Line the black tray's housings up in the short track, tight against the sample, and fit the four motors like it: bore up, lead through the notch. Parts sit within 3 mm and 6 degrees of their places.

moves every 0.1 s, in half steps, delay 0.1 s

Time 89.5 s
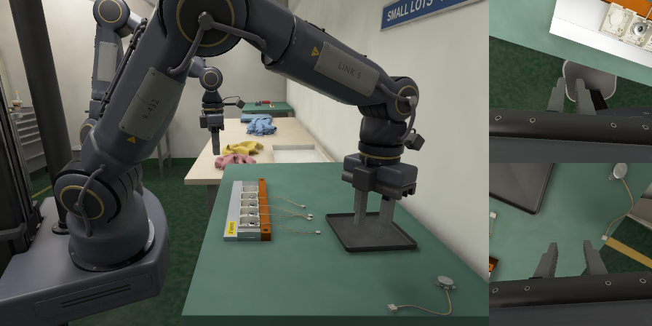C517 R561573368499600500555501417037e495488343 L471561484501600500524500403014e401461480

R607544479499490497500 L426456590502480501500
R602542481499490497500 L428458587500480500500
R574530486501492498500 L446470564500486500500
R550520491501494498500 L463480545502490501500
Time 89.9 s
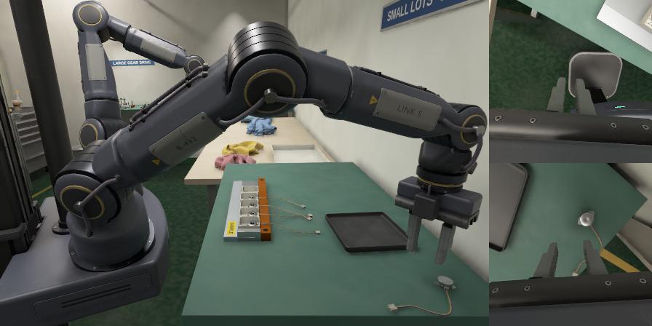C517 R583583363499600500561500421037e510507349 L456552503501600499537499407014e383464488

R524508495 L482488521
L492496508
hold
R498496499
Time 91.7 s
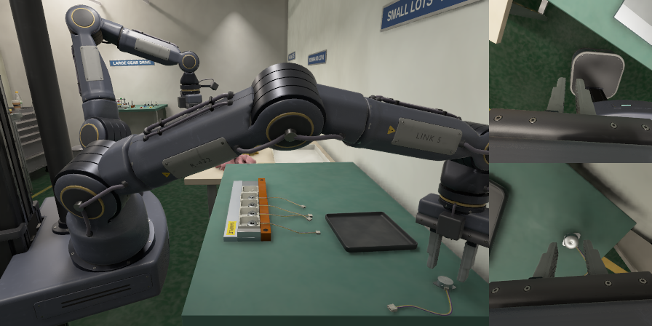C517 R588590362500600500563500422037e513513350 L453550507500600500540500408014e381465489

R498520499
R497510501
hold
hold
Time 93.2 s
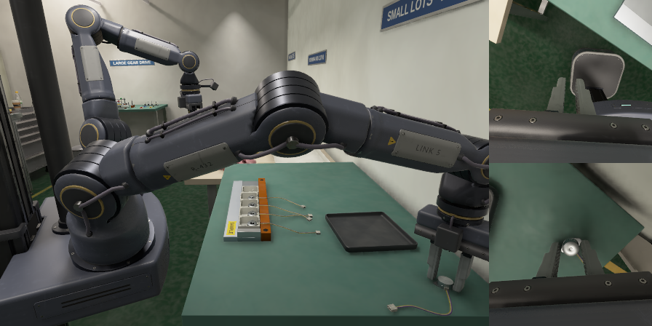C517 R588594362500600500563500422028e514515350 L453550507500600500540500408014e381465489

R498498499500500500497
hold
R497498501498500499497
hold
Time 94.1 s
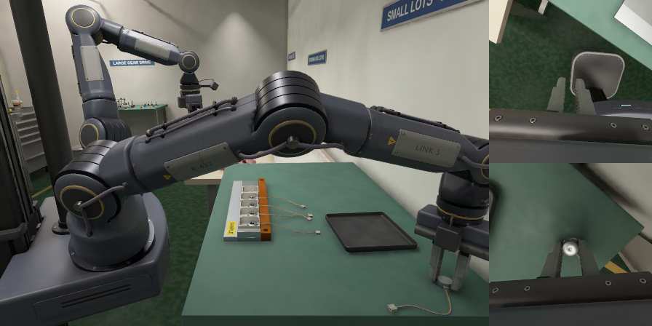C517 R588594362499600500563500422023e513514350 L453550506501600499540499408014e382465488

R491440516505494498500 L565506476463500484500
R482434531512484498500 L583506468450500479500
R473444554521470496500e476466474 L595504467446500474500e620498484
R461458575531458494500 L600504465444500474500
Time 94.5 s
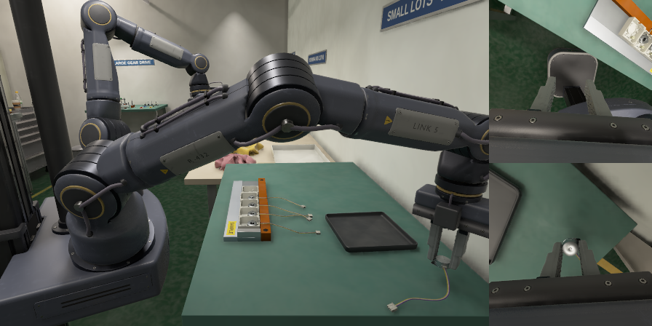C517 R586581367501600506569504428023e509506347 L469552500512594469538467414046e403462484

R457468586535450493500 L600502465444500474500
R455470589537450494500 L597500468444500474500
R452470592540450493500 L597500468444500474500
R450470592538450492500 L595498467444498474500
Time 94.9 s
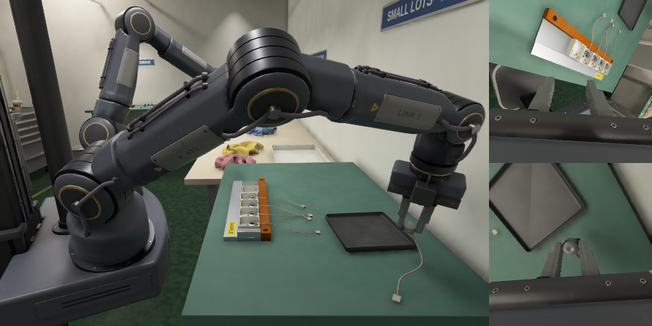C517 R577575386499595532590514460023e505502340 L491553493528570435528429435046e426470490

R449470589538448492500 L594496469442498473500
R448470591538448492500 L596496469441500475500
R449470589537450494500 L593494470441500475500
R449468589538450492500 L588494473444500474500e575594543
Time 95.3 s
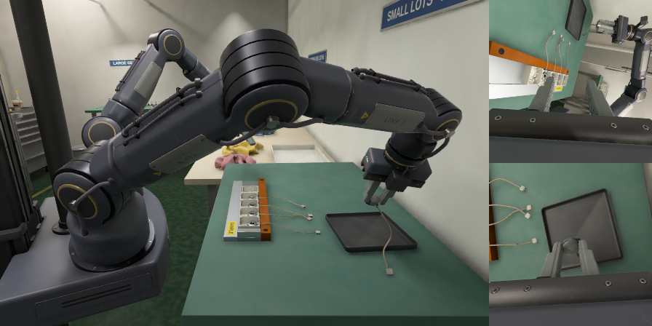C517 R567568405488583554599514501023e505506338 L511552487537532413513405471046e443486501

R447470588540454489500 L569494482455500478500
R449474587540460482500e517540492 L545494487469498487500
R451476588544468473500 L521494492483498493500
R454480587548474469500
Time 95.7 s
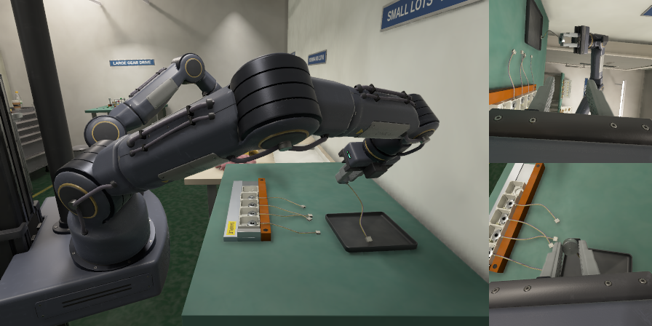C517 R556563424475567570594498535023e508513336 L525552483540501408501400499046e452498506

R454480587549478467500
R453480589550480465500 L498500499
R454480587550480465500
R452482586549478467500
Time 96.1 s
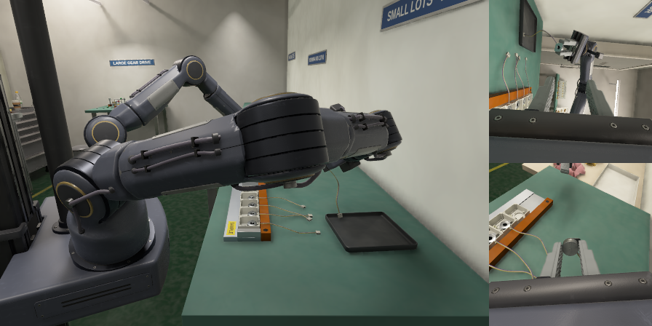C517 R546558443476544586582461542023e511525333 L525552483540500408500400500046e452499506

R453482584549478467500
R451480583549480467500
R450480581549480467500
R452482577547480468500
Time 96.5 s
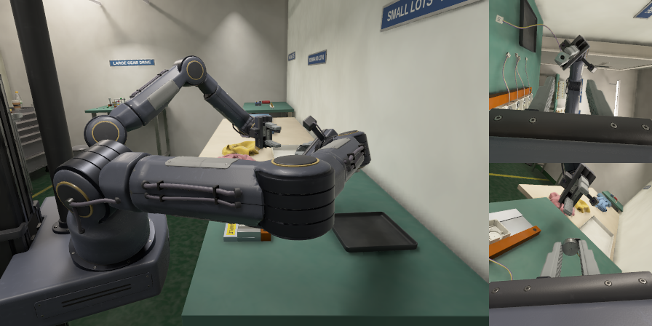C517 R537555462469518594561428533023e516546340 L525552483540500408500400500046e452499506

R461486561538484473500
R471488542526490481500
R484494522513494490500
R495498507505498498500
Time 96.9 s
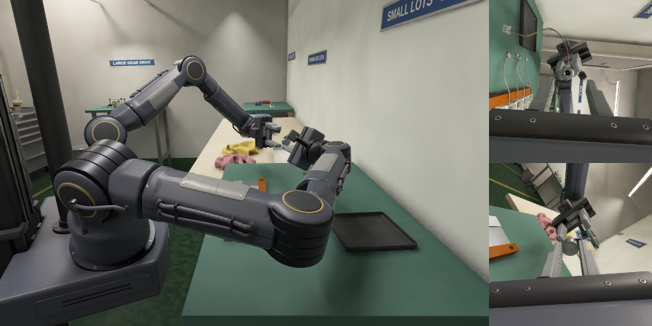C517 R529552474461501592544412519023e517558350 L525552483540500408500400500046e452498506

R498498499
hold
hold
hold
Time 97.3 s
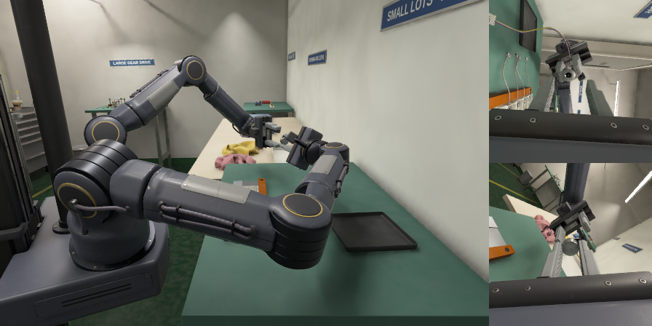C517 R529552474461500592544412518023e517558350 L525552483540500408500400500046e452498506

hold
hold
hold
hold
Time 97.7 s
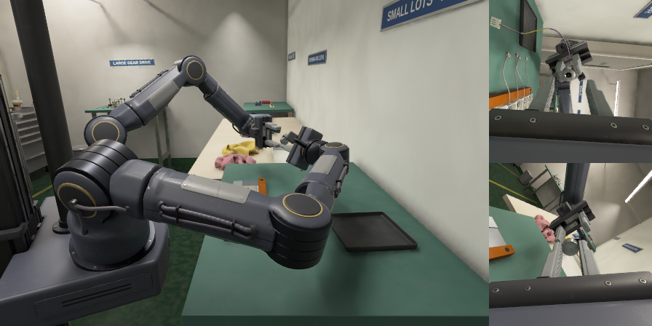C517 R529552474461500592544412519023e517558350 L525552483540500408500400500046e452499506

hold
hold
hold
L502500486501500498500
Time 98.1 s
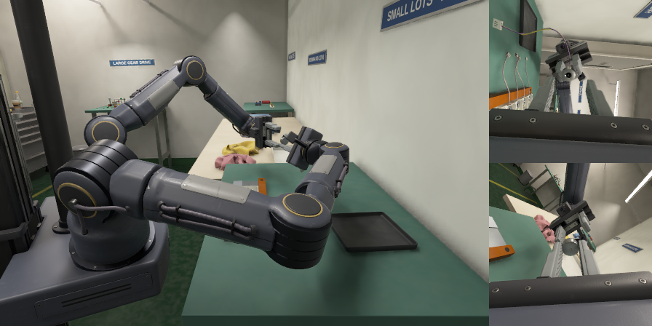C517 R529552474461500592544412519023e517558350 L525552483540500408500400500046e452499506

L507502473502502496500
L510502467
L509500469501500498500
L507500473
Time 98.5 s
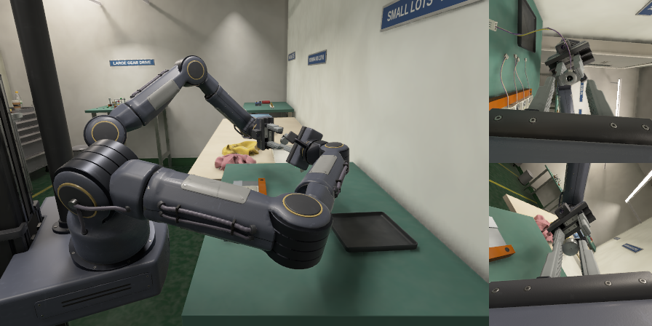C517 R529552474461500592544412519023e517558350 L527552478539500408498400499046e453498504

L507498479501500498500
hold
L499498497
hold
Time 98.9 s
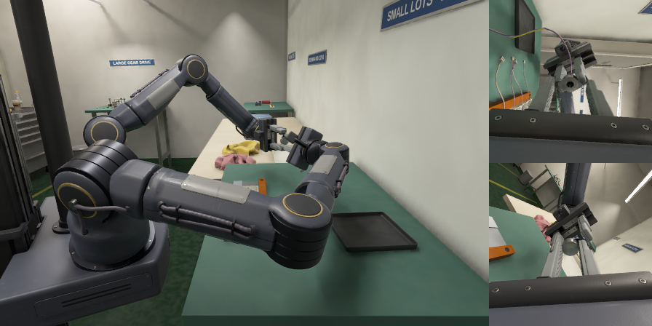C517 R529552474461500592544412519023e517558350 L529552474539500408497400499046e454498503

hold
L498498499500500500497
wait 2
L498498499500500500497
hold
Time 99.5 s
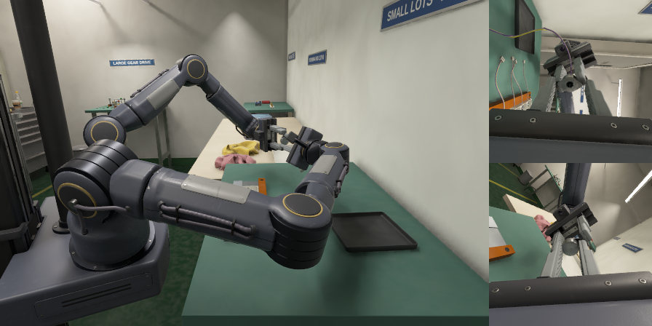C517 R529552474461500592544412519023e517558350 L529552474539500408498400499040e454498503

L498498499500500500497
hold
L498498499500500500497
hold
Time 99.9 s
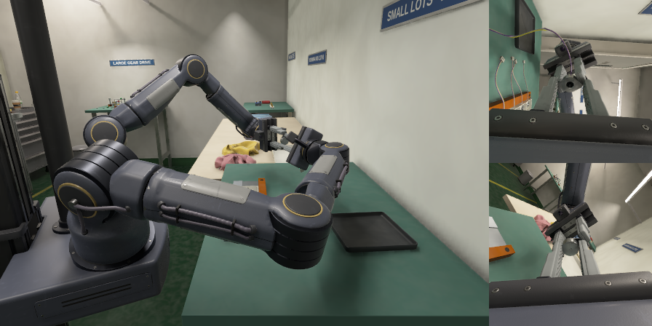C517 R529552474461500592544412518023e517558350 L529552474539500408498400499035e454498503

L496498498500500500497
hold
L498498499500500500497
L498498499
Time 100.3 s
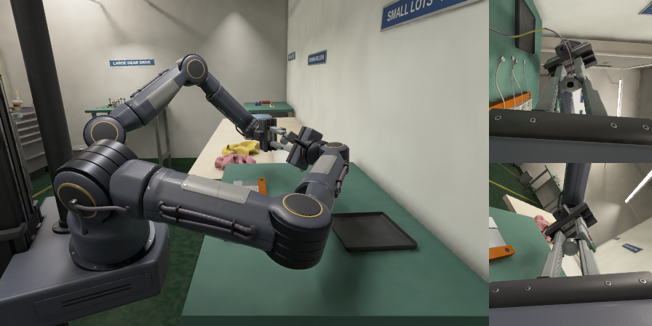C517 R529552474461500592544412518023e517558350 L529552474540500408498400499035e454498503

hold
hold
R498500499501500498519
hold
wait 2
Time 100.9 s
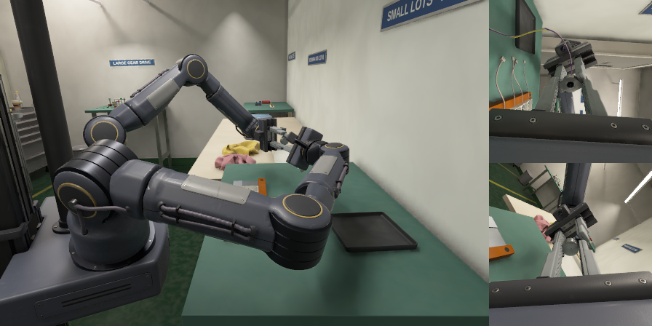C517 R529552474461500592543412518038e517559350 L529552474540500408498400499035e454498503

hold
hold
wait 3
R505498483 L490500513503500499500
R511498464 L482504521506502501500
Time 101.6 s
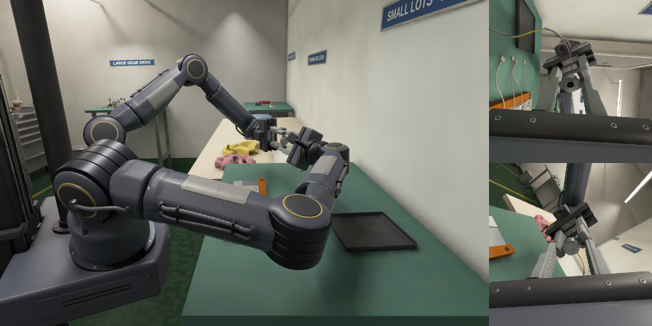C517 R530552473461500592543412518042e517559349 L528552475539501408498400498035e454498503

R515496445496506505500 L483514499526506505500
R513496434492512509500 L487526468546510509500e499458447
R505496433485524520500 L489528450556512511500
R496496437477536529500 L490530448558512512500
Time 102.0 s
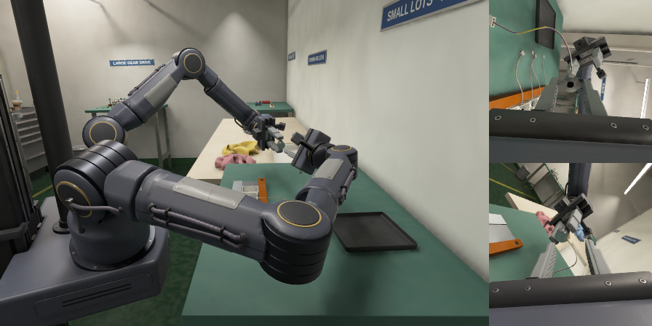C517 R533552460470503595552417519042e513555335 L525557471533529410502405470035e452490495

R490496441472544536500 L486532451560512513500
R488498442472544536500 L483532458558512512500
R486498442474542535500 L477532466558512512500
R487500440474542535500 L471532477558512512500e490468413
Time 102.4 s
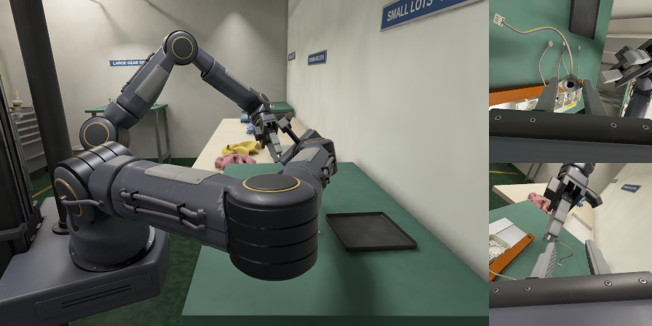C517 R531551447499518598577437513042e503533317 L522565461521567429506427432035e450480478

R486500437472544536500 L462532486560512513500
R484500436472544536500 L455534494558512512500
R483498438472542534500 L448534504558512512500
R482500436472542536500 L443534510558512512500
